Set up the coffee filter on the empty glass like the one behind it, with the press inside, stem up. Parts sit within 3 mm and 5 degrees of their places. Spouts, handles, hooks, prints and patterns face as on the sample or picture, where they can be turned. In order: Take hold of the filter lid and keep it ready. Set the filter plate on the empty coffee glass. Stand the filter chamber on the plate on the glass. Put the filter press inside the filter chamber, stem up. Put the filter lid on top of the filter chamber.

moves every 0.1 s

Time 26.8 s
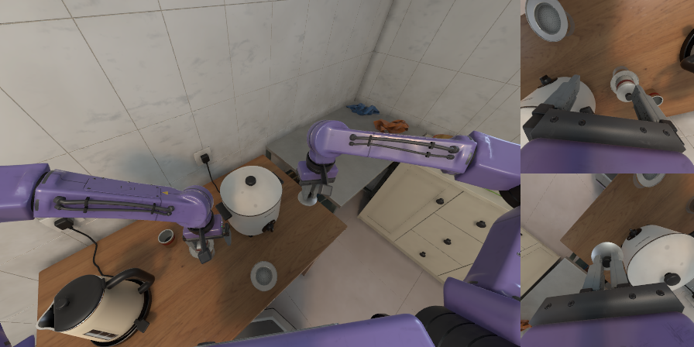C548 R538617332500600500401500488016e610552290 L463643304501600500401501488094e395543276

L428491527e456514460
L427497527e462517464
L427502528e468520468
L427508528e473521473
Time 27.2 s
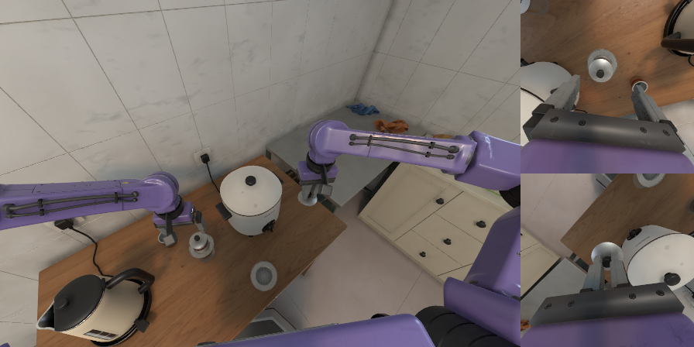C548 R538617332500600500401500488016e610552290 L439640314501600500401501488094e382548264

L428515527e478523479
L431525525e483524486
L435535523e488525493
L443547519
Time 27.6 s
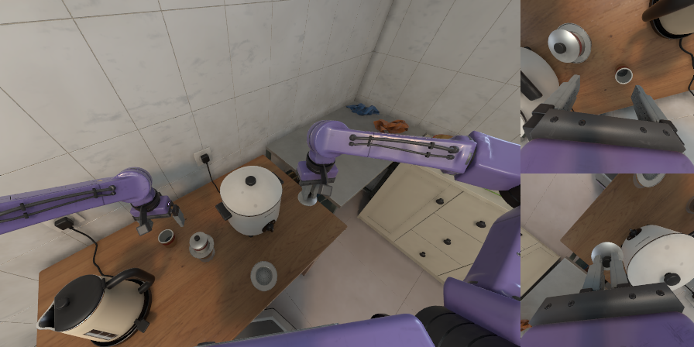C548 R538618332500600500401500488016e610552290 L419646322501600500401501488094e376555259

L453555516
L466558511
L478555507
L488545503e504519514
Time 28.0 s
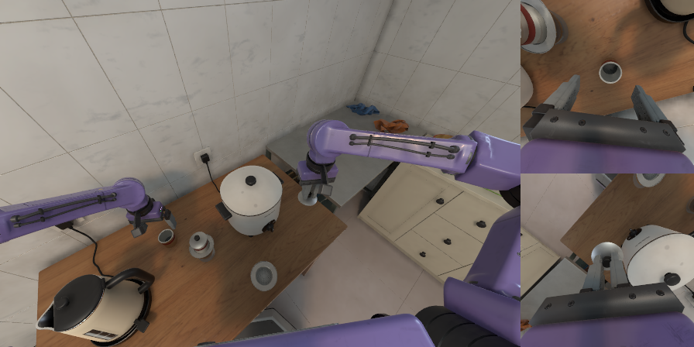C548 R538617332500600500401500488016e610552290 L407661326500600500401500488094e376561262

L495533501
L499522500
L500513500
L500507500
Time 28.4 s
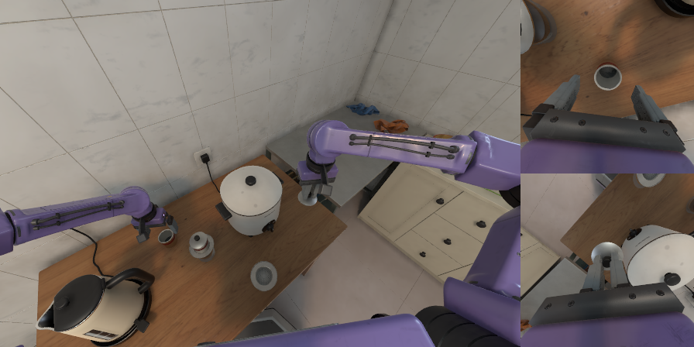C548 R538617332500600500401500488016e610552290 L406670326500600500401500488094e377565265

hold
hold
hold
hold
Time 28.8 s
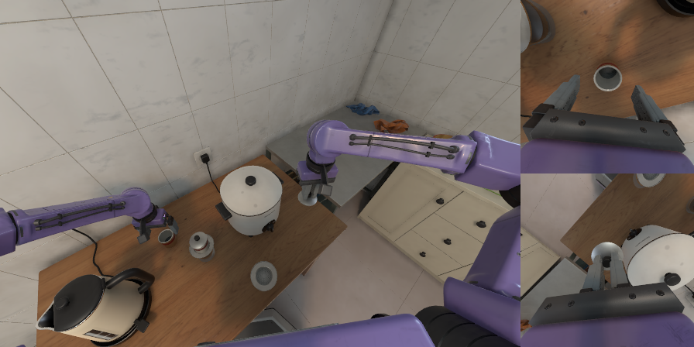C548 R538617332500600500401500488016e610552290 L406671326500600500401500488094e377566265

L500510499500500500488
L499521498
L499534498
L499541499
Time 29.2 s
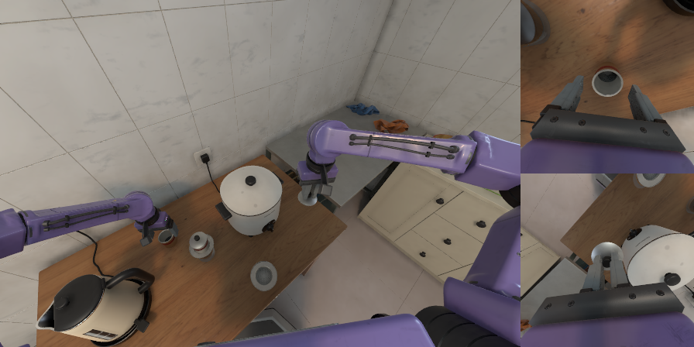C548 R538617332500600500401500488016e610552290 L405677326500600500401500488082e378567267

L500538500e508520514
L500530500
L500518500
L500509499
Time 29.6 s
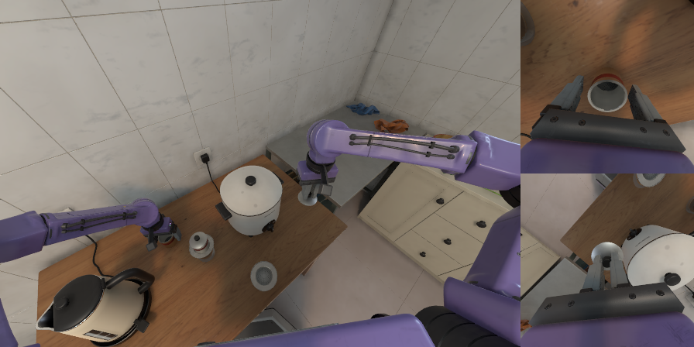C548 R538617332500600500401500488016e610552290 L405686326500600500401500488082e381572271

hold
hold
hold
L500500500500500500467
hold
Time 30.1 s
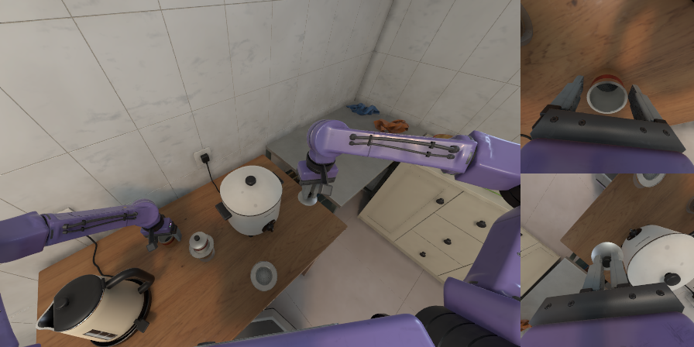C548 R538617332500600500401500488016e610552290 L405686326500600500401500488071e381573271

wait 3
L500500500500500500494
hold
hold
L500490500
L501479500
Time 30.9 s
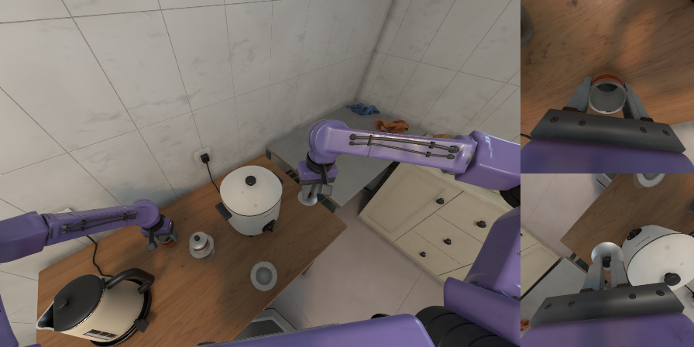C548 R538617332500600500401500488016e610552290 L405686326500600500401500488054e381573271

L503461500
L507447499e490476482
L513435499e490472479
L518428498e491470478
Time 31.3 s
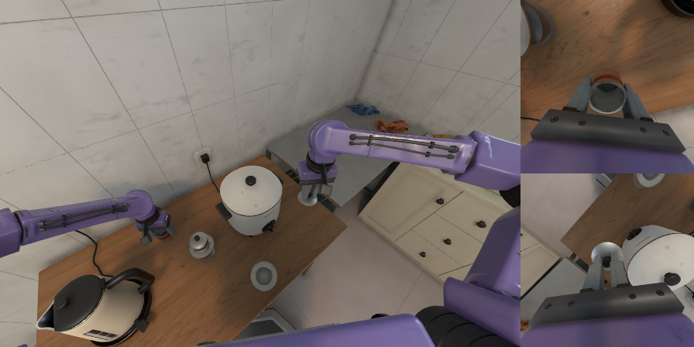C548 R538617332500600500401500488016e610552290 L407670326500600501401500488054e378566266

L525426496e495469481
L531427493e498469484
L540432489
L547438485
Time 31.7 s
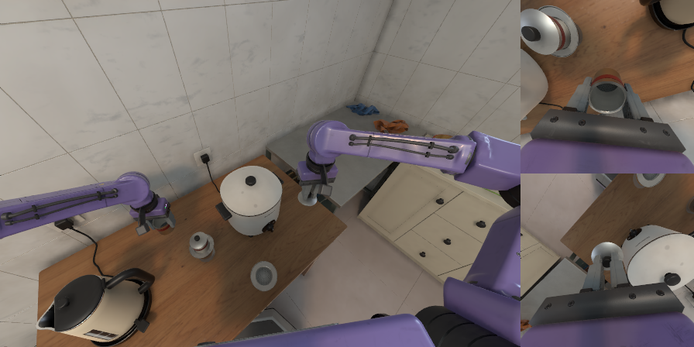C548 R538618332500600500401500488016e610552290 L417649324500600501401500488054e377557260

L556448479
L562460475e515471506
L568473471e520474514
L571485468e525477521
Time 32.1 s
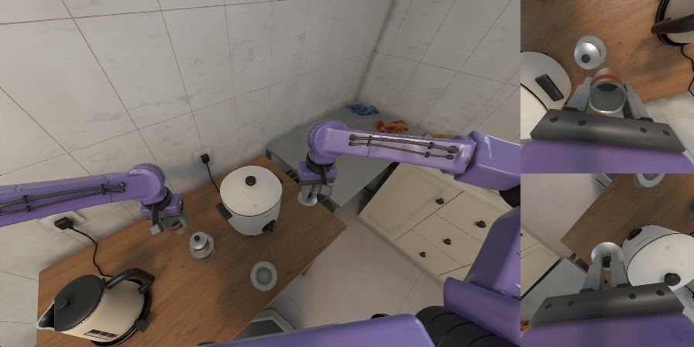C548 R538618332500600500401500488016e610552290 L432638318499600501401500488054e381548262

L573495466e531479528
L573503466e537481533
L573510466e544484537
L573514466e551488540
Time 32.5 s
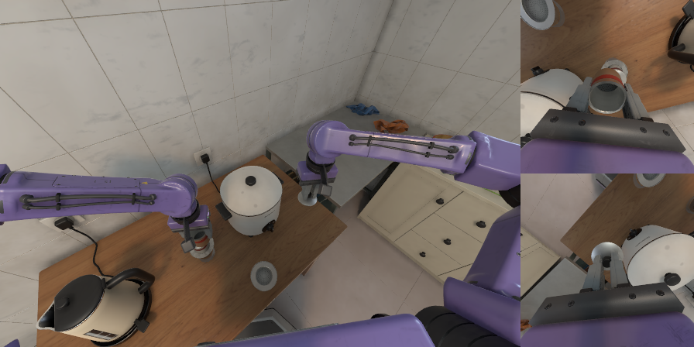C548 R538618332500600500401500488016e610552290 L457637307499600500401499488054e391542271

L573517467e557491541
L573519467e563494540
L574520469e568499538
L574522470e572504535
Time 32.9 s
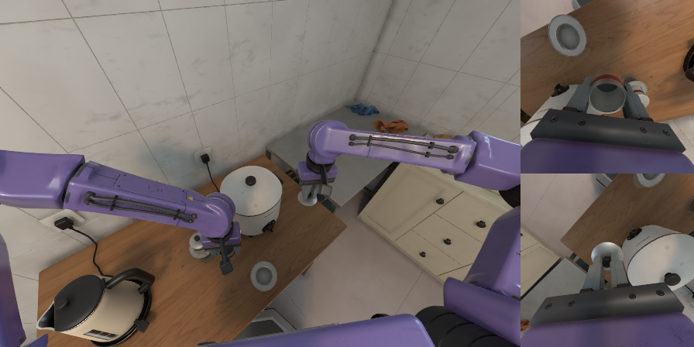C548 R538618332500600500401500488016e610552290 L478643298499600500401499488054e409539283

L574525472e575510531
L571530474e575516527
L561536478e568522522
L547539483e557525517
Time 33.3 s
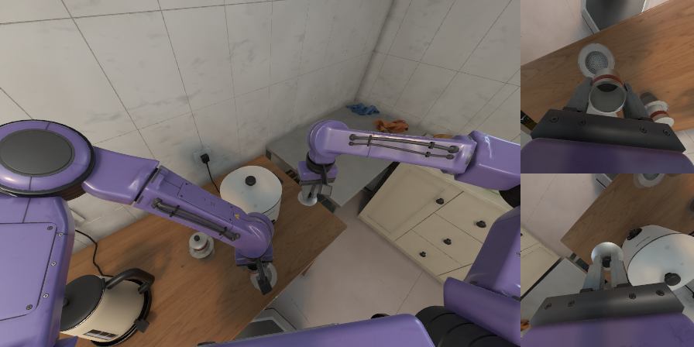C548 R538617332500600500401500488016e610552290 L498652290499600500401499488054e431542291

L530537489e540524512
L516531494e524521509
L507522498e513516506
L503514499e508508503
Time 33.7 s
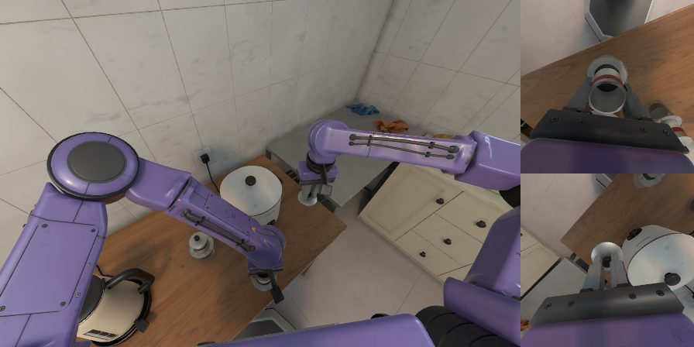C548 R538617332500600500401500488016e610552290 L504661288500600500401500488054e442549295

L501508500e505503501
Le502502501
hold
hold
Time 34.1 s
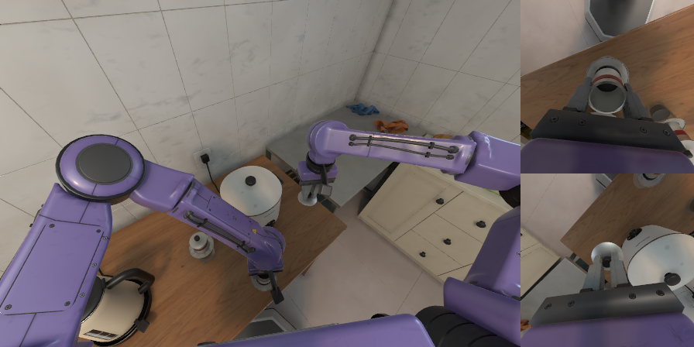C548 R538618332500600500401500488016e610552290 L504662288500600500401500488054e443550295

hold
hold
L500501500
L500503500
L500505500
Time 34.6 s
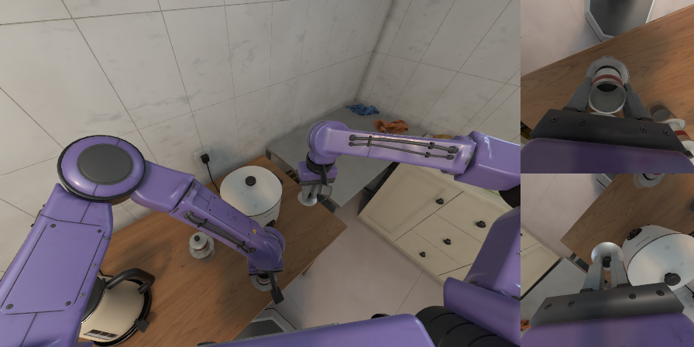C548 R538618332500600500401500488016e610552290 L504663288500600500401500488054e443551295

L500507500
L500507500
L499508500
L499507500
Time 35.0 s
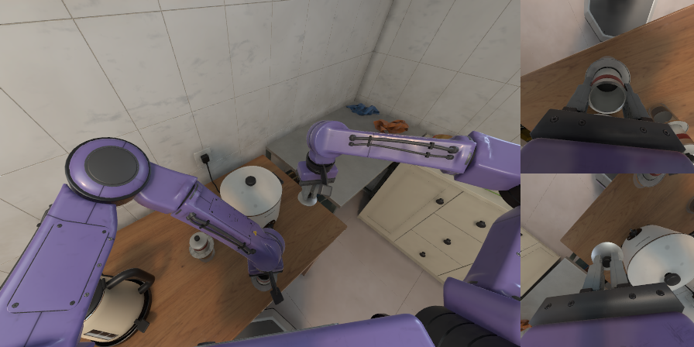C548 R538618332500600500401500488016e610552290 L504665288500600500401500488054e444552296

L499508500
L500506500
hold
hold
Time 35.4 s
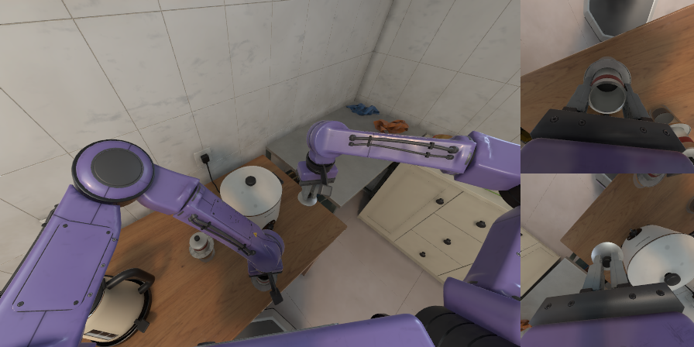C548 R538618332500600500401500488016e610552290 L504667288500600500401500488054e445553296

hold
hold
L500500499500500500521
hold
hold
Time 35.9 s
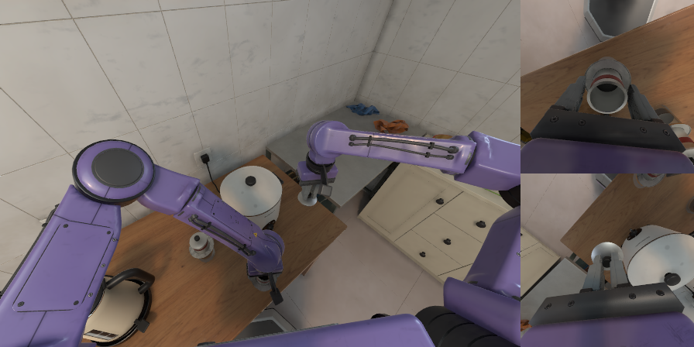C548 R538618332500600500401500488016e610552290 L504667288500600500401500488075e445553296

L500500500
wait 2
L500493500
L500484500
L500475500e489485495
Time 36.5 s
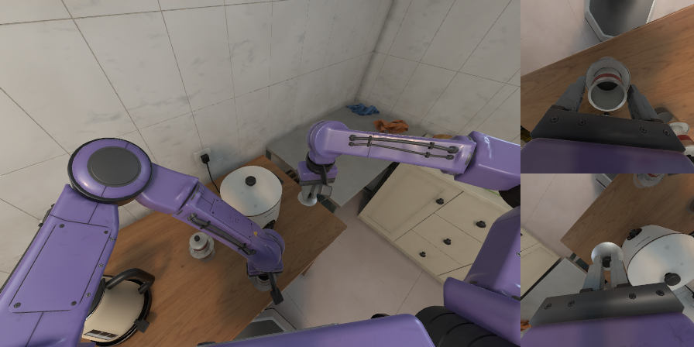C548 R538618332500600500401500488016e610552290 L504665288500600500401500488075e444552295

L498468501500501500500e484482494
L491460505500502500500e473479492
L482453511500504500500e462475489
L467453520500507500500e448477486
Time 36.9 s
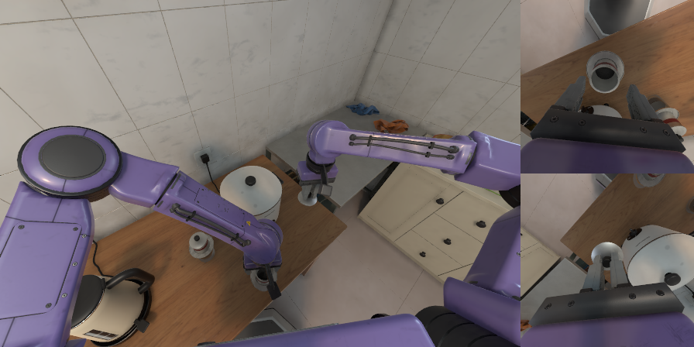C548 R538618332500600500401500488016e610552290 L502655289500600500401500490075e438546293

L454457528500509500500e437481482
L444464534500510500500e431490480
L439470537500510500500e431496477
L436474539500510501500e433502474
